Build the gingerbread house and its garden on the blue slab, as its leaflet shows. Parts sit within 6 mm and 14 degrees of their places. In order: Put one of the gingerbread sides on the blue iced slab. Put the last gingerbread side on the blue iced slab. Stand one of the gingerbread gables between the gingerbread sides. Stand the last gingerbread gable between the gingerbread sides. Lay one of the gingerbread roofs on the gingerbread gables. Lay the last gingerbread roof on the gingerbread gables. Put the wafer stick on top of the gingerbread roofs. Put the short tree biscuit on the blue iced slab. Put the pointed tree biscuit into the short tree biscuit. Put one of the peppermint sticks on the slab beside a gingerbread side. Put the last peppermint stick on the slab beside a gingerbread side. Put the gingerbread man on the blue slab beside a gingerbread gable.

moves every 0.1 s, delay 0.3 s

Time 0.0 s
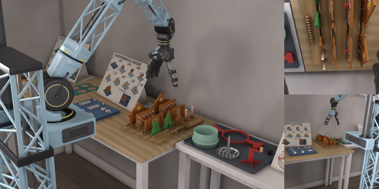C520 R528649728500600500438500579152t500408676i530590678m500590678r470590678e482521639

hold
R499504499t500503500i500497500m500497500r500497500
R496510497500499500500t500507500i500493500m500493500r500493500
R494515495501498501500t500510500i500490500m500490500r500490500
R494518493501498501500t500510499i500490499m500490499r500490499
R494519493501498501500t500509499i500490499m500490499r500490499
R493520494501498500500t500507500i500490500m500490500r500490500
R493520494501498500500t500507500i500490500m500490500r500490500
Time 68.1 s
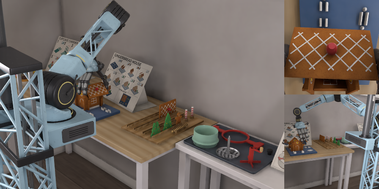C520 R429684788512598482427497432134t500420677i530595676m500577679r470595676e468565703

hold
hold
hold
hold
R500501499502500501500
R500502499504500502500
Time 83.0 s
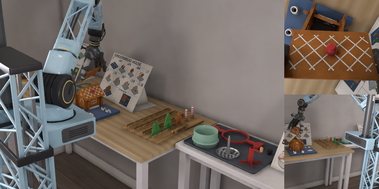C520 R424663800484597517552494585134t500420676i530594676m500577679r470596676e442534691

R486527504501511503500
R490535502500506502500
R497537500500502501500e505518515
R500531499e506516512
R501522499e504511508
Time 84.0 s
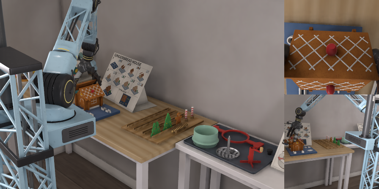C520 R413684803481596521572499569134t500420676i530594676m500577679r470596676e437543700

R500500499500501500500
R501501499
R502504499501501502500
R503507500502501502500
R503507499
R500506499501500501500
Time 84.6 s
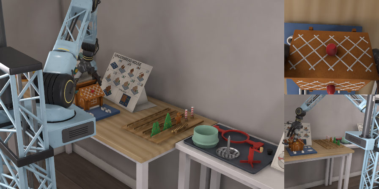C520 R413684803481596521573499568134t500420676i530594676m500577679r470596676e437543700

R500506499
R501506500
R500506500
R499504500
R500502499
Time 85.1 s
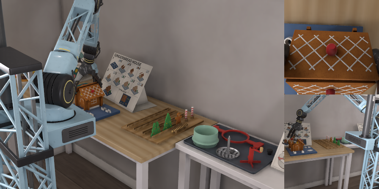C520 R414688803479595523574499568134t500420676i530594676m500577679r470596676e440545701

hold
hold
hold
Rt500510502m500484502
Rt500502501m500496501
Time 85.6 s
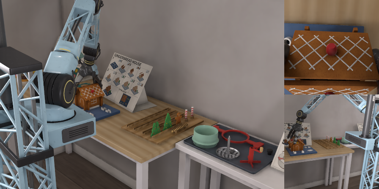C520 R414690803479595523574499568134t500420676i530594676m500577679r470596676e440546702

Rt500499500m500501500
hold
Rt500499500m500501500
hold
Rt500496501i500504498m500504501r500504498
Rt500492501i500514493m500509500r500515492
Rt500492500i500517491m500509499r500517490
Ri500520488m500506499r500516490
Rt500498500i500514491r500514490
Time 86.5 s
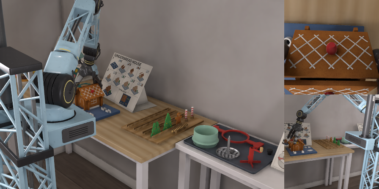C520 R414690803479595523574499568141t500416676i530595676m500581679r470596676e440546702

Ri500511491r500512491
Rt500499500i500507494
Rr500504496
Ri500503498
Rr500503497
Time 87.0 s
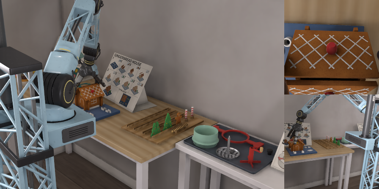C520 R414690803479595523574499568152t500408676i530619661m500591678r470621661e440546702

R500497500r500505496
R500490500
R500480500r500503497
R500469500
R500464500
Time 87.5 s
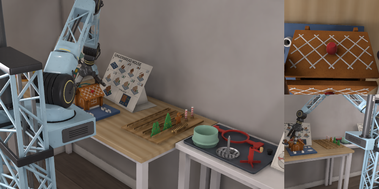C520 R414689803479595523574499568152t500407676i530625657m500591678r470622659e440546701

R500468499
R501478500499501500500
R501490500
hold
hold
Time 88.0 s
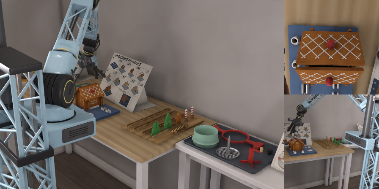C520 R414675803479595524574499568152t500407676i530624657m500591678r470625656e438538695

hold
Ri500498502r500497503
Ri500489508r500488510
R500499500i500479515r500477516
Ri500473517r500472517
Ri500477512r500478512
Rr500486506
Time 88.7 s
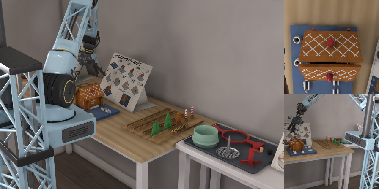C520 R414672803479595523574500567152t500407676i530621660m500591678r470622660e438537695

hold
Ri500498501
Rt500501500i500498500m500499500r500498500
R503495498t500504500i500495500m500495500r500495500
R507489496500502500500t500508500i500492500m500492500r500492500
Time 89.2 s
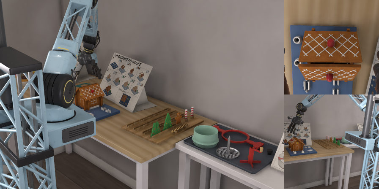C520 R414672803479595523574500567152t500407676i530591678m500591678r470590678e438537695

R518490488499506500500t500510500i500491500m500491500r500491500
R531497479497510500500t500510499i500490500m500490500r500490500
R541503474497513500500t500509499i500490500m500490500r500490500
R545506472497514499500t500507500i500490500m500490500r500490500
R544506471496514499500t500506500i500489500m500490500r500490500
R545506471496514499500t500507500i500489500m500489500r500489500
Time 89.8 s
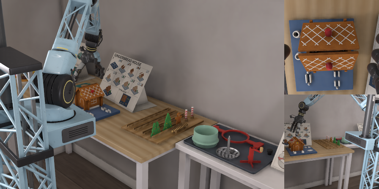C520 R421669798481596523579501561137t500418676i530579678m500579678r470578678e439533690

R545506471496514499500t500507500i500489500m500489500r500489500
R546505470496515499500t500508500i500489500m500489500r500489500
R545506471496515499500t500508499i500489500m500489500r500489500
R545506472496514499500t500509499i500488500m500489500r500488500
R545506471496514499500t500510500i500488500m500488500r500488500
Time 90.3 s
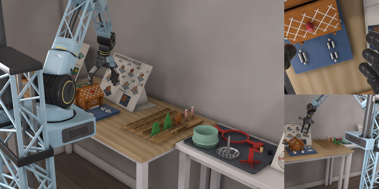C520 R445672783488597521592503538110t500429676i530562678m500562678r470562678e443528683

R545505471496515499500t500510500i500488500m500488500r500488500
R545505471496515499500t500511500i500489500m500488500r500489500
R546506471496514499500t500510500i500489500m500489500r500489500
R545506471496514499500t500510500i500489500m500489500r500488500
R545506471497515499500t500511500i500488500m500488500r500488500
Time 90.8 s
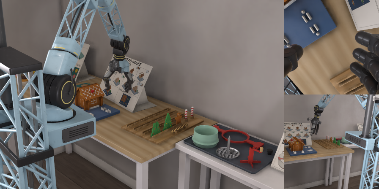C520 R467675769494598518599504514084t500439676i530546678m500547678r470546678e448525678

R545506471497515499500t500512500i500488500m500488500r500488500
R545506471496514499500t500512500i500494500m500494500r500495500e514504497
R546506472496514499500t500512500i500495500m500495500r500495500
R545506472496515499500t500512500i500496500m500496500r500496500
R545506471496515499500t500512500
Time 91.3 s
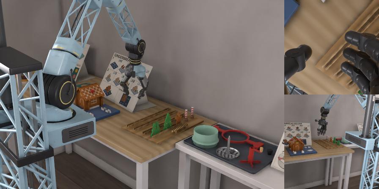C520 R493679753499599512599503484049t500456676i530527678m500528678r470527678e453526676

R545505472496514499500t500501500i500499500r500499500
R546506471497514499500t500504498i500496499m500496499r500497499
R545506471497515499500t500503500i500499500m500499500r500499500
R545506471496515499500t500505500
R545506472496514499500r500501500
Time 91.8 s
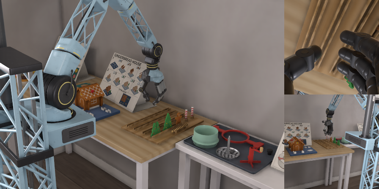C520 R518682737502600505591500459027t500471676i530522678m500522678r470521678e461529675

R543508474497513499500t500501500m500500499r500499500
R539511475497512499500t500502500i500501500m500501500r500501500
R528514482497509499500
R517515490498506499500r500501500
R506511496
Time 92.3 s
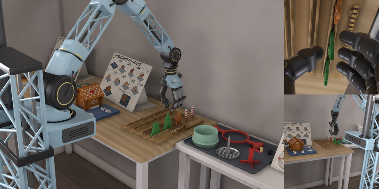C520 R541685722504600498577496436022t500475676i530520678m500520678r470521678e471535677

hold
R500500500
hold
hold
R502506500
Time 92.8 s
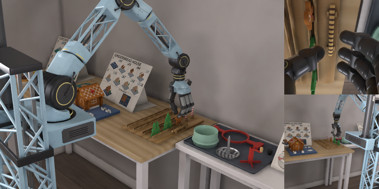C520 R550691717504600495571494429022t500476676i530521678m500521678r470521678e476541679

R505514501
R505522501
R502526501
R500527500501499499500
R500528499
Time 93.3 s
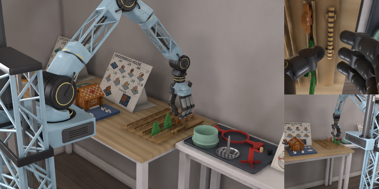C520 R551695717504600495571494430022t500476676i530521678m500521678r470521678e477543680

R500525499
R500522499
R500513500
R500506500
R500500500
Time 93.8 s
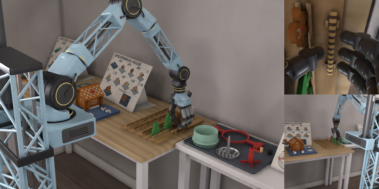C520 R551709717505600496571494430022t500476676i530521678m500521678r470521678e482551684

hold
Ri500499500m500499500
Rt500504500i500496500m500496500r500496500
Ri500495500m500495500r500495500
Rt500505500i500495500m500495500
Rt500505500i500495500m500495500r500495500
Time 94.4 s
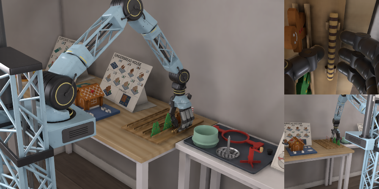C520 R551711717505600496571494430021t500477676i530521678m500521678r470521678e484553684

Ri500495500m500495500r500495500
Rt500505500i500495500m500495500r500495500
Rt500502500i500500499m500500499r500500499
Rt500502499i500498499m500498499r500499499
Rt500505497i500496498m500496498r500497498
